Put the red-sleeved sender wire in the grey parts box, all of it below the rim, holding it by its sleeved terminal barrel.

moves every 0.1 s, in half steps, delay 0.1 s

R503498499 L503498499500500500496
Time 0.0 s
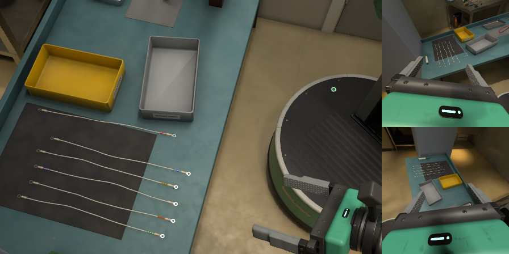C564 R498646441440551438420467550110e515701512 L529679306414536537549536579110e643722285

L498502506
L492510516502498497489
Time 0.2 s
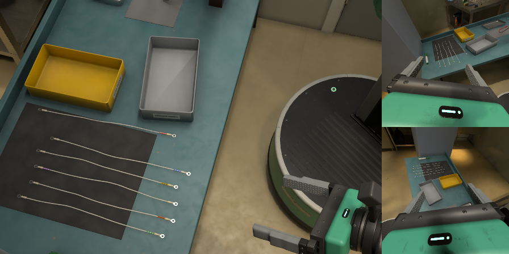C564 R498646441441551438420467550110e515701512 L529679306414536537549536579106e643722285

L476520535503494492500
L461532551505488489488
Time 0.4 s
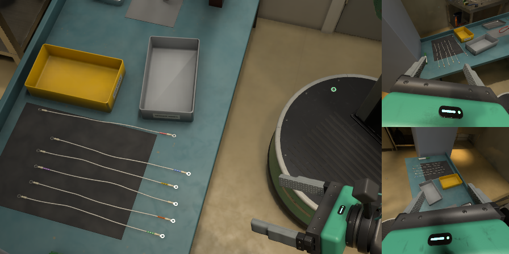C564 R498646441441551438420467550110e515701512 L527681308415537536549534580096e642722285

L450540563506486485500
L445544569506486485489e439516540
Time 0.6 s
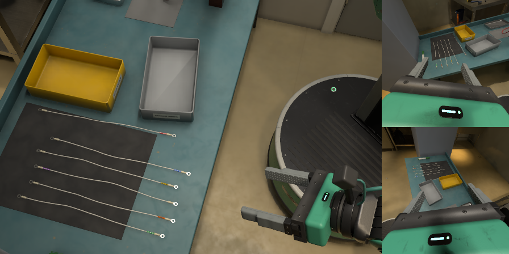C564 R498646441441551438420467550110e515701512 L522685314415540533547530583084e639723287

L444544571506486485500e436516548
L446548572508486484489e438516552
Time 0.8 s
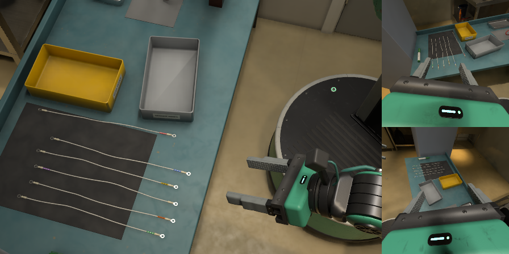C564 R498646441441551438420467550110e515701512 L516689321416545530544526586073e632725291

L447544568507486483500e439512550
L445546569506486485489
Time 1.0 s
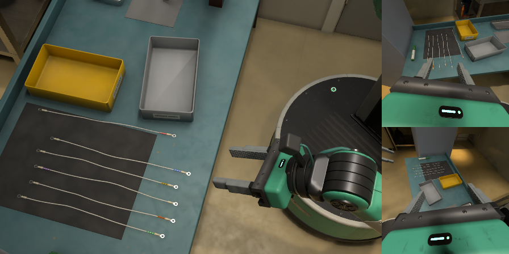C564 R498646441441551438420467550110e515701512 L512693327417548528542522588063e626726297

L445544569506486485500
L447546570506486485489
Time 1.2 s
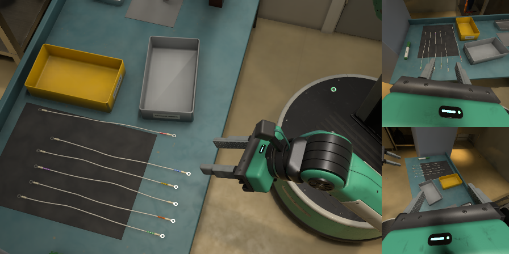C564 R498646441441551438420467550110e515701512 L504700336419553524538516591052e620727302

L447546570507486483500
L447546568507486486492
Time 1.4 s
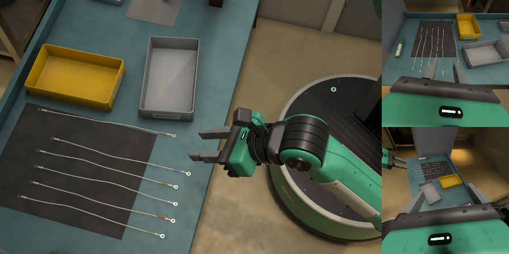C564 R498646441441551438420467550110e515701512 L498705343421558522534512593041e614728308

L449548564506486487500e452502567
L455552559506488487495
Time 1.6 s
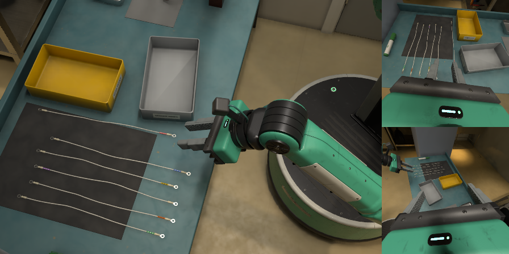C564 R498646441441551438420467550110e515701512 L492710350423561520530507595033e608728314

L461558553505490489500e469496539
L465564544504492491500e476490517
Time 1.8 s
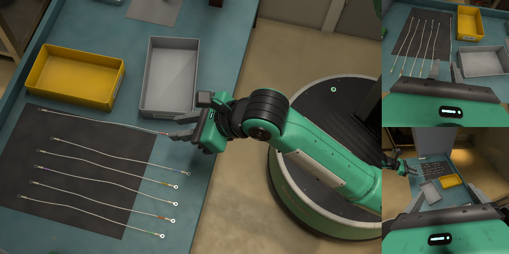C564 R498646441441551438420467550110e515700512 L487716357426565518526503596028e604728321

L472564534503494492500e484486501
L479560527502494497500e489486495
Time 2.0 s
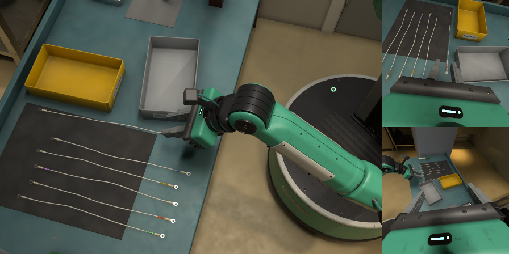C564 R498646441441551438420467550110e515700512 L483723361428567517524501597028e601727323

L488546518501496498500
L494530513501498498500
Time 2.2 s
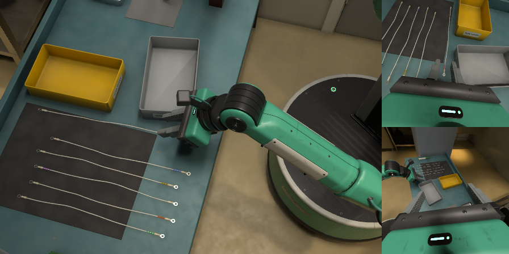C564 R498646441441551438420467550110e515700512 L481729364428568516522501598028e600726323

L497512508
L501504503
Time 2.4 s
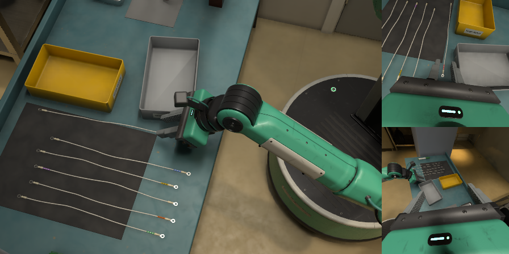C564 R498646441441551438420467550110e515700512 L480732365428568515521500598028e600726323

hold
hold
hold
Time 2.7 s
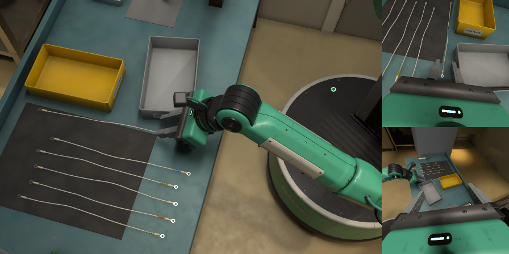C564 R498646441441551438420467550110e515700512 L480732365428568516521500598028e600726324

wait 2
L506496499
hold
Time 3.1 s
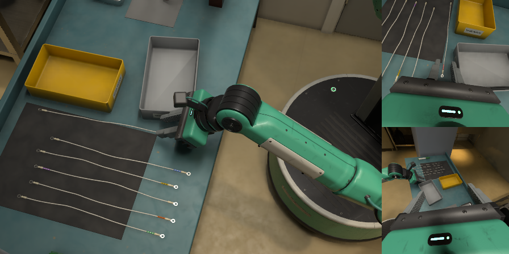C564 R498646441441551438420467550110e515700512 L480732365429568516521500598028e600726324

hold
hold
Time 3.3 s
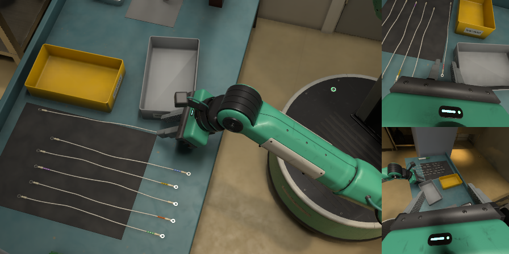C564 R498646441441551438420467550110e515700512 L480732365429568516521500598028e600726324

hold
L503502499
L504506498
L507510497500498500500
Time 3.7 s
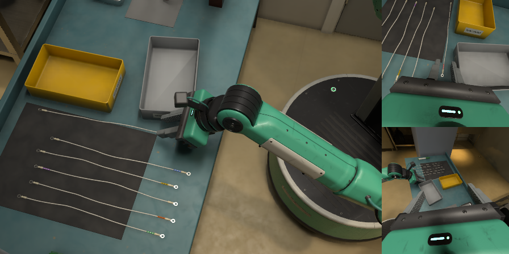C564 R498646441441551438420467550110e515700512 L480732365428568516521500598028e600726324

L508510496
L507510497500498500491
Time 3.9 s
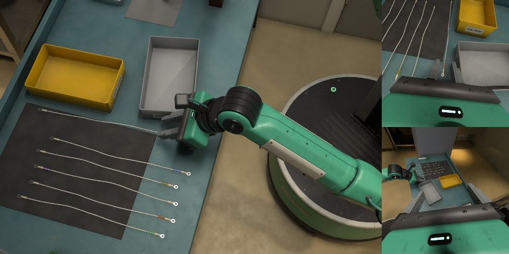C564 R498646441441551438420467550110e515700512 L481734365428568515521500598028e601727324

L504508498
L503508499
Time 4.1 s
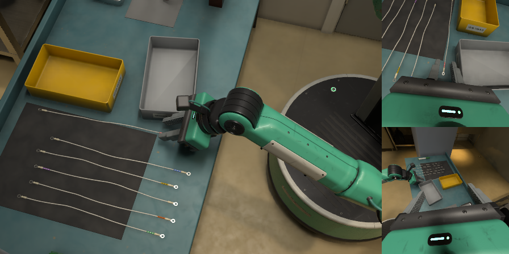C564 R498646441441551438420467550110e515700512 L481735364428568515520500598022e602727324

L501510498
L501510498
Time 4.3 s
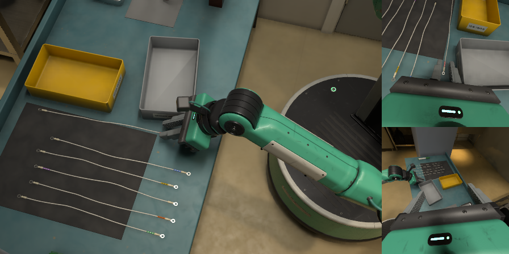C564 R498646441441551438420467550110e515700512 L481736364428568515520500598019e602728324

L503510499
L503510499
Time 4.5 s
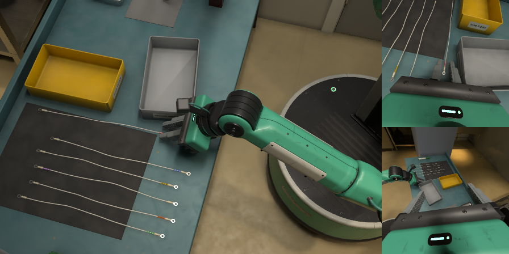C564 R498646441441551438420467550110e515700512 L481737364428568515520500598019e602728324

L503510499
L503498499
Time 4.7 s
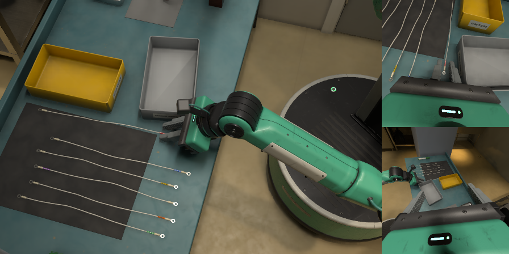C564 R498646441441551438420467550110e515700512 L481738364428568515520500598019e602728324

hold
hold
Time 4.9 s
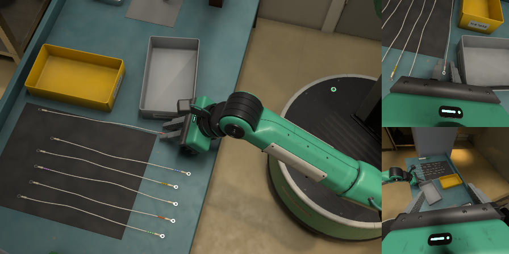C564 R498646441441551438420467550110e515701512 L481738364428568515520500598019e603728324

hold
hold
hold
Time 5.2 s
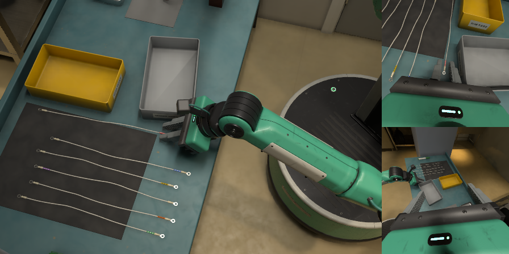C564 R498646441441551438420467550110e515701512 L481738364428568515520500598019e602728324

L503498499500500500482
hold
hold
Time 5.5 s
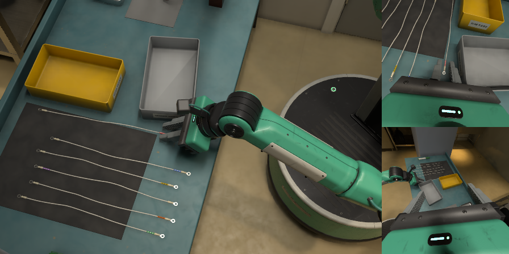C564 R498646441441551438420467550110e515700512 L481738364428568515520500598014e602728324

hold
hold
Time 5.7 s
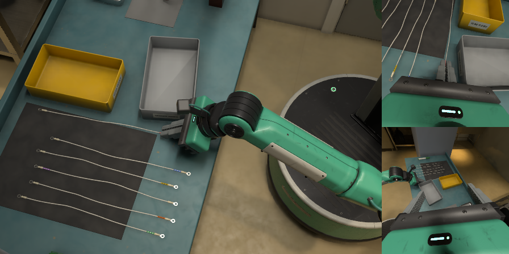C564 R498646441441551438420467550110e515700512 L481738364428568515520500598003e602728324

hold
L503478499494502501500
L504456498492502502500
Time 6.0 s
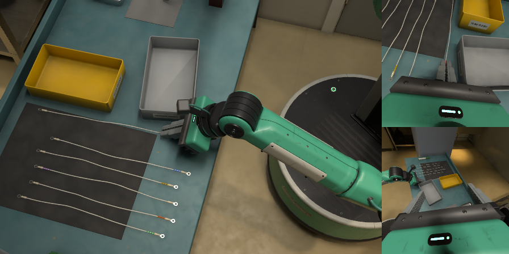C564 R498646441441551438420467550110e515700512 L481738364428568515520500598003e602728324

L505438496489504502500
L505430493487504501500e473458469
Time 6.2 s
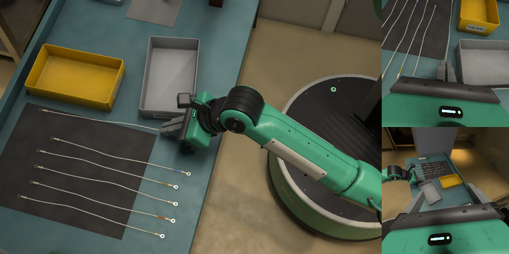C564 R498646441441551438420467550110e515700512 L481733364428568513521504598003e601727323

L506414492482504502500e466438455
L507402490479506503500e462434460
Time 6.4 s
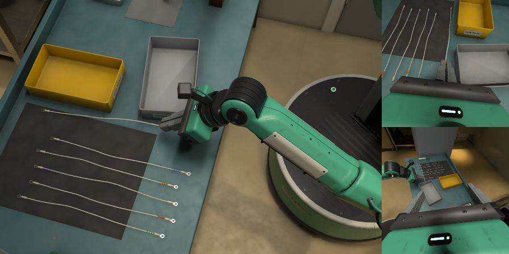C564 R498646441441551438420467550110e515700512 L482725363428568510522509597003e599723320

L508392491479506503500
L508386491478506504500
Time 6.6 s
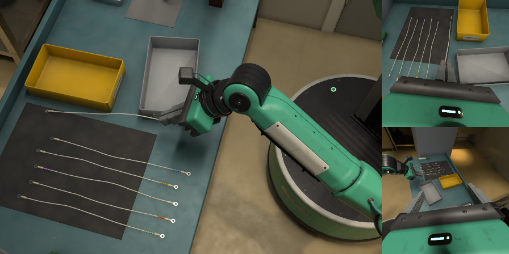C564 R498646441441551438420467550110e515700512 L482715362427568506525517595003e595716315

L507384493476508503500
L508384491476508503500e463400462
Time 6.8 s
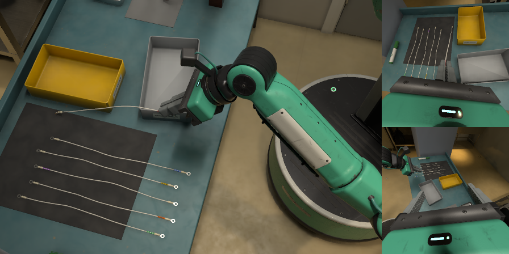C564 R498646441441551438420467550110e515700512 L483703361426568502526525593003e591709313

L510384490475510505500e469396460
L512388486473514504500
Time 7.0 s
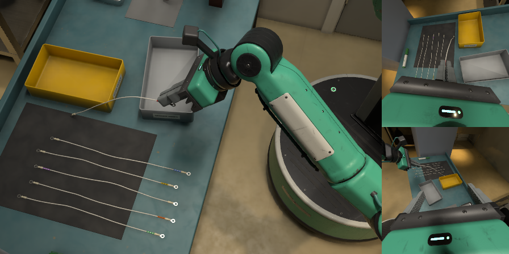C564 R498646441441551438420467550110e515700512 L483691360426567498529534590003e587700309

L515400489474520502500
L517410490476522500500
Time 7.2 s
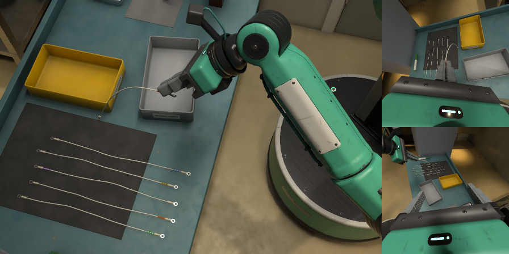C564 R498646441441551438420467550110e515700512 L484679359425566497534543584003e585690306

L518422488477524501500
L520432489477528501500
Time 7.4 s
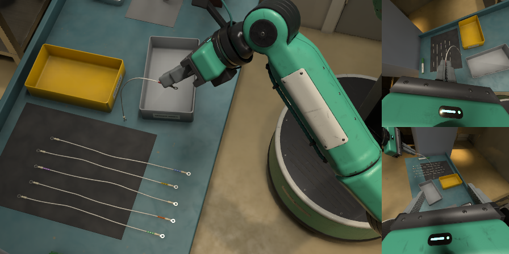C564 R498646441441551438420467550110e515701512 L486671358424565497540550577003e584682303

L521448490478530500500
L521460490481532499500
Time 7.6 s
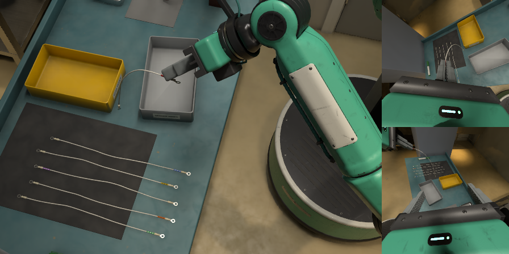C564 R498646441441551438420467550110e515701512 L488664357424565500548556568003e584677300

L523470491482534498500
L523478491482534498500
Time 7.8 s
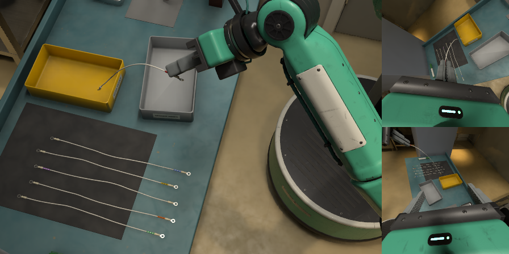C564 R498646441441551438420467550110e515701512 L489661357424565503553559560003e585673298

L523484491482536498500e512488482
L524486490483536496500e515494481
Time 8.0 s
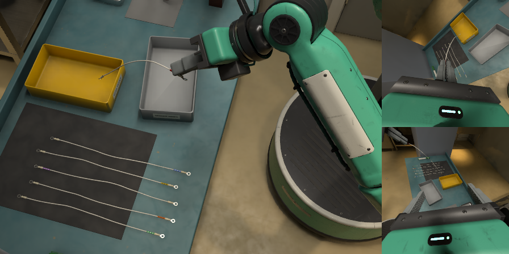C564 R498646441441551438420467550110e515701512 L492659356426566509562563546003e587671295

L523488491485534497500
L523488491485534497500
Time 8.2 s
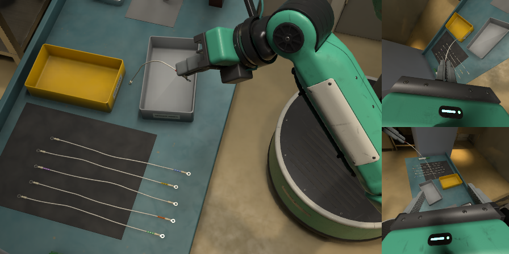C564 R498646441441551438420467550110e515701512 L494658355428568515568565533003e589670293

L522492493488530497500
L518492495489524498500
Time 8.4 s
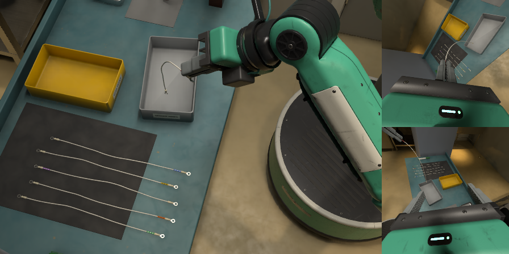C564 R498646441441551438420467550110e515701512 L496657354431570519572566521003e590669291

L513494495492518497500
L511494495494514498500
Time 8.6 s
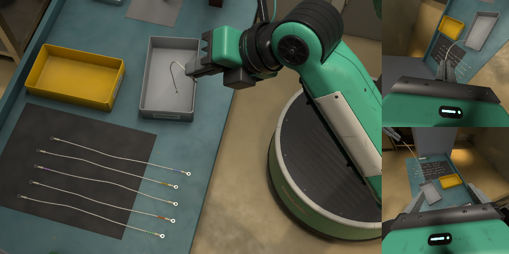C564 R498646441441551438420467550110e515701512 L497656353433571522574566513003e591668289

L509496497496508499500
L508496498496506499500
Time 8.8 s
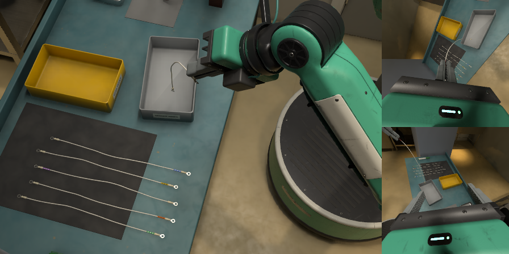C564 R498646441441551438420467550110e515701512 L498656353435572524575565509003e592667289

hold
hold
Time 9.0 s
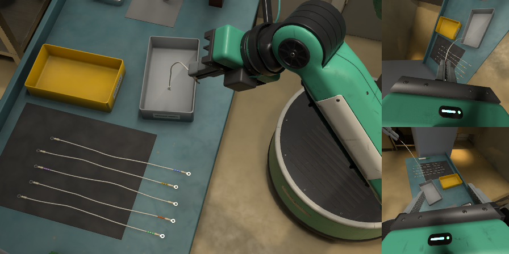C564 R498646441441551438420467550110e515701512 L499656353435572524575565506003e592667289

hold
hold
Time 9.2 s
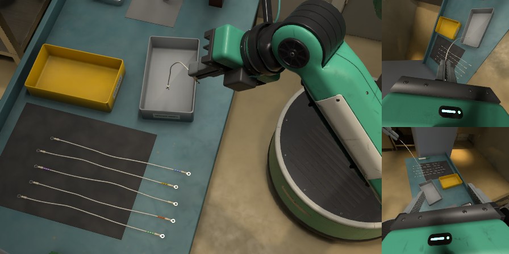C564 R498646441441551438420467550110e515701512 L499656353435572524576565506003e592666289

hold
hold
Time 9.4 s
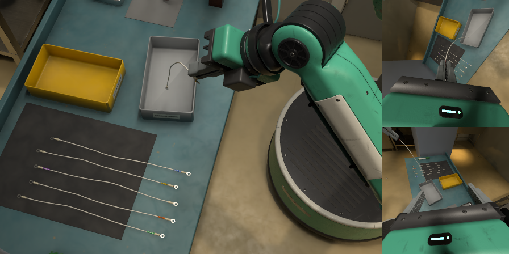C564 R498646441441551438420467550110e515701512 L498656353435572524576565506003e592666289

hold
hold
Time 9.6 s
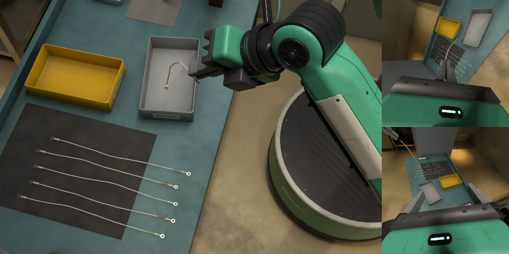C564 R498646441441551438420467550110e515701512 L498656353435572524575565506003e592666289

L501504506496500499500
L498510511491500496500
L493518522481498492500
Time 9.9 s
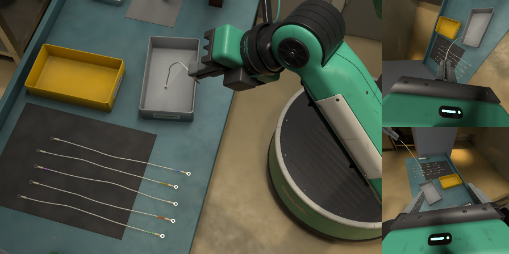C564 R498646441441551438420467550110e515701512 L498656353436573523576565506003e592666289

L488526528473498486500
L485532533467498485500
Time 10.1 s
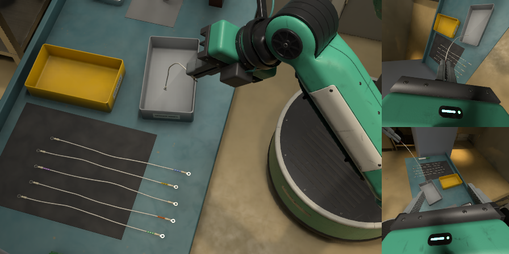C564 R498646441441551438420467550110e515701512 L497658355438576519577563502003e589664291

L485536533467498485500
L485536536467498485500
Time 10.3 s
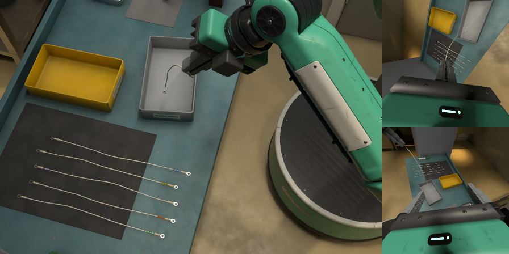C564 R498646441441551438420467550110e515701512 L495662359442581509581558495003e585659295

L484538538467498485500
L482548544476498489500
